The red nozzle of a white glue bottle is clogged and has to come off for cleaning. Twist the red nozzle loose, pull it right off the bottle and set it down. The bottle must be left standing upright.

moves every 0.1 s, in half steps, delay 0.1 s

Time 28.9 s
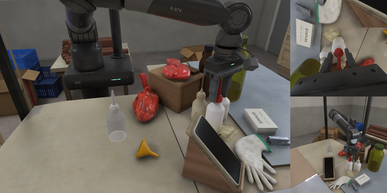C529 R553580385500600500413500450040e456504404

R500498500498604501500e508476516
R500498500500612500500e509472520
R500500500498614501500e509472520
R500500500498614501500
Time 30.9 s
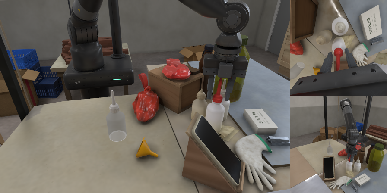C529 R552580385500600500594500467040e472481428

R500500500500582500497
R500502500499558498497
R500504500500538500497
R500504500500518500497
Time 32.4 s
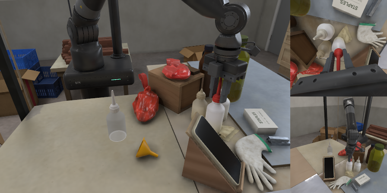C529 R553581385500600500553500415028e476479433

R498516501500468500500
R498518501500446500500
R498518501500426500500e485514474
R498518501501408502500
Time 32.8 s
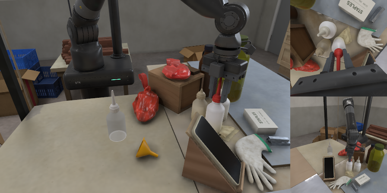C529 R553581385500600500570500428028e475479432

R498518501503396501500
R498518501503390501500
R498518501502388499500
R498518501502388499500e479524464
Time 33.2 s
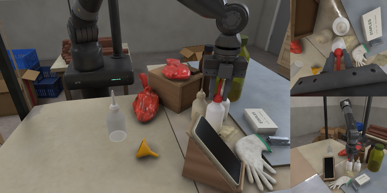C529 R553581385500600500600500491028e471481427

R498518501503390501500e478528462
R498518501503390501500
R498518501503388501500
R498518501503388501500
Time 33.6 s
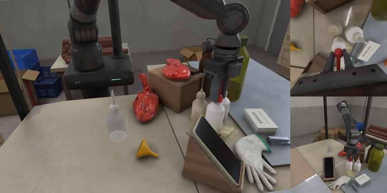C529 R553580385500600499576500565028e466485421

R498518501503390501500
R498518501503390501500e484536466
R498518501504388503500e484538466
R498518501504388503500e487538467
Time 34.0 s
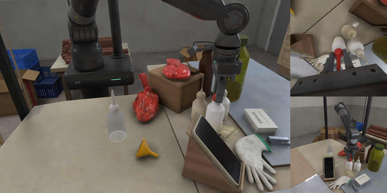C529 R553580385501600499508501600028e462489415

R499518503503390501500e488536470
R499518503503390501500e487536473
R498518501503388501500e490536474
R498518501504388503500e490536474
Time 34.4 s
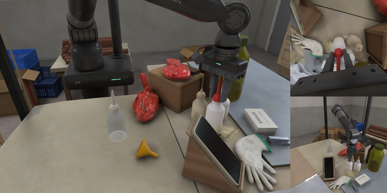C529 R553580385501600499434501575028e459494410

R498516501504388503500e491538476
R499516503503390501500e492536477
R498514501503392501500e492536479
R498514501501400502500e495534480
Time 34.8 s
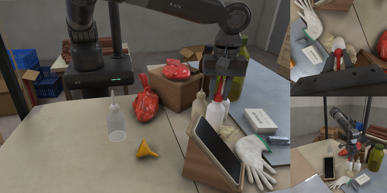C529 R553580385501600500401501515028e456500406

R499512503501412502500
R501512502501432502500
R500510500501454502500
R498502501501474502500
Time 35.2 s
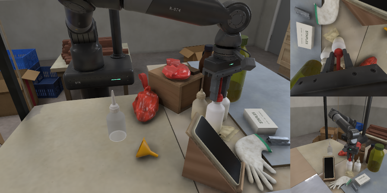C529 R553580385501600499415500447028e455504403

R498492501
R501480502
R502472499
R500474500
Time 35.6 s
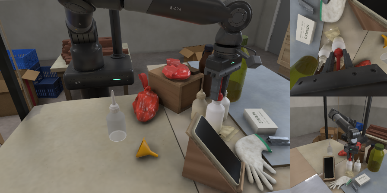C529 R552579385500600500422500437028e455504403

R500480500
R500488500
hold
hold
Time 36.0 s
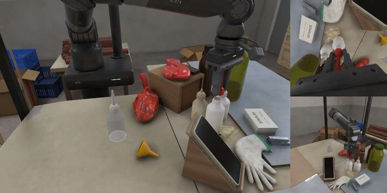C529 R553574385500600500422500437028e455502404

hold
R488498499500506500500
R474498497500514500500e473494495
R453498493500524500500
R435498493500534500500
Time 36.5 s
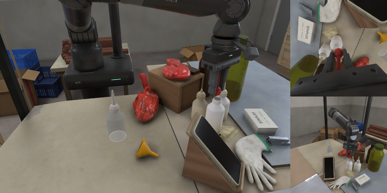C529 R550574385500600500419500441028e453501404

R415496489500544500500
R403498486500550500500
R397508487503554501500e414466509
R397522488501554502500e418474510
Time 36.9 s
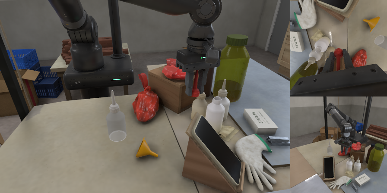C529 R531574382500600499404500472028e438494405

R412548491501548502500
R432568492500540500500
R461588496500528500500
R482596500500516500500
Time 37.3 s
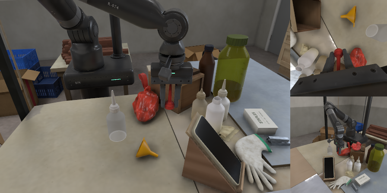C529 R514585380500600500400500505028e424491406

R496594502500508500500e515542475
R500580500500506500500e513542476
R500558500
R500540500
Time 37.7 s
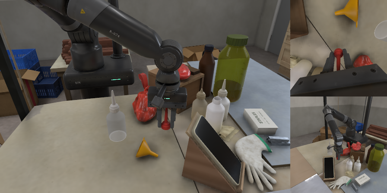C529 R513604380500600501401500512028e426498401

R500526500
R500518500
R500510500
hold
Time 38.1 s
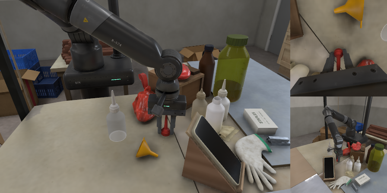C529 R513609380500600500401500511028e428501400

hold
R500504500500500500518
hold
hold
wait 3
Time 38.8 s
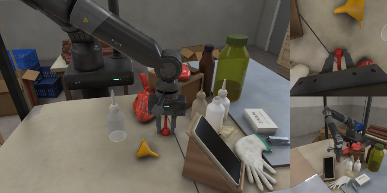C529 R513609380500600500401500511037e428501400

hold
hold
R498496501
R498484501
R500460500500500500505
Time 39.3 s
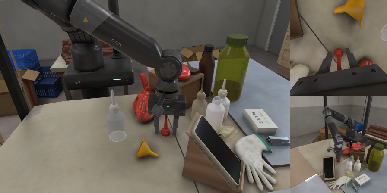C529 R513609380500600500401500511046e428501400

R500436500
R502418499499500498509e481462520
R504404498e476460524
R505406496498500490503e468460526
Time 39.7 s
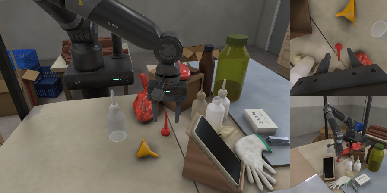C529 R513597380500600500401500511055e425495403

R511420490494500478500e456464525
R516436486491500471503e448476520
R519448484489500468500
R519456484490500465500
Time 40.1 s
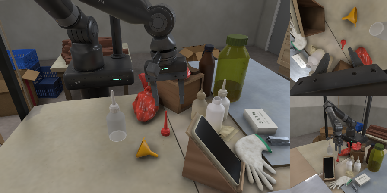C529 R516578378516599495402517511061e417488408

R518458487490500465500
R518458487490500465504
R517456485490500465500
R517454483490500465500
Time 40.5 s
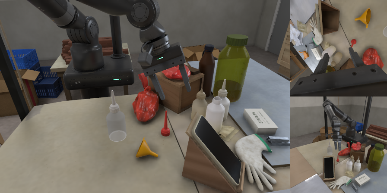C529 R519570376537592488408538509065e406486411

R517454485490500465500
R516456488491500467504
R515458489490500469500
R510466489493500475500
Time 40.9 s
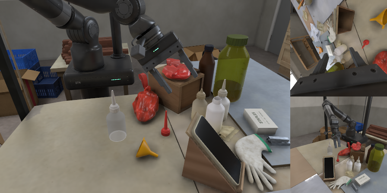C529 R524560373560578482422562505069e397487413

R497496499499500498500
hold
hold
hold
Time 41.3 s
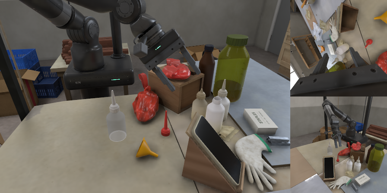C529 R525559373561577482422563504069e397487413

hold
R502498499500500500500
R507498497
R513500494
R515500495
hold
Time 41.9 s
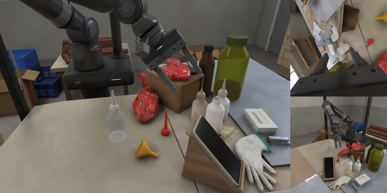C529 R526559372561577482422563504069e398487412

hold
hold
hold
hold
Re510478513
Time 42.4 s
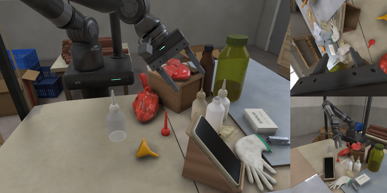C529 R527559372561577482422563504069e399487412

Re523458525
Re528452531
Re527456529
Re525464526
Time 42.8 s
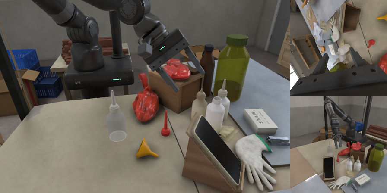C529 R527559372561577482422563504069e403481416

hold
hold
hold
hold
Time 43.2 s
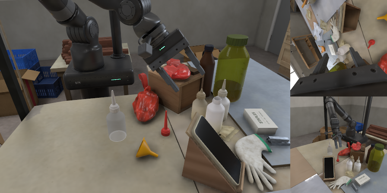C529 R527559372561577482422563504069e406476419

hold
hold
hold
hold
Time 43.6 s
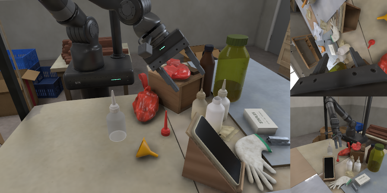C529 R527559372561577482422563504069e406476419

hold
hold
hold
hold
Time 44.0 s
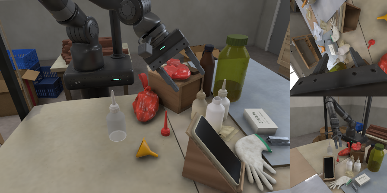C529 R527559372561577482422563504069e406476419

done
